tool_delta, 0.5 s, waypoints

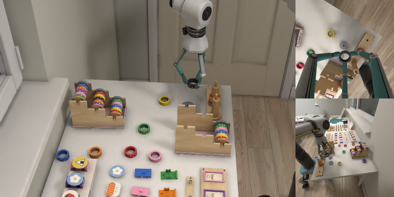R 143 981 1266, -1 100 0, 99 1 -13, 36, tips 0 -24 198, 22 13 199, -21 13 199. Base. Camera 1115, -1 64 77, 100 2 0

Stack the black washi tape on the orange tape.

R529586496498500501485t500519495i475485491m525486491 B500500500
